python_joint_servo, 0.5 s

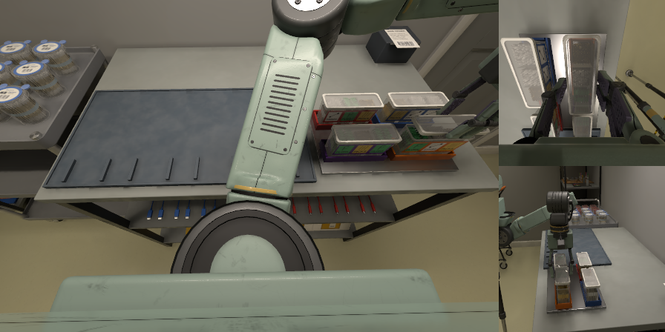R joints 10 116 81 87 65 99 -11, 505 -442 125, 0 0 -100, -100 0 0, 51. Torso joints 570. Base. Head -1 60. Camera 223 -1 433, 50 -1 -87, -2 -100 0
arm.servo_j([0.171, 2.018, 1.422, 1.513, 1.126, 1.733, -0.184])
arm.gripper.move(0.051)
torso.move(0.570)
base.move(0.000, 0.000, 0.000)
head.move(-0.019, 1.046)

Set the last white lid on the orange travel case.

arm.servo_j([0.142, 1.994, 1.432, 1.577, 1.152, 1.683, -0.205])
arm.gripper.move(0.049)
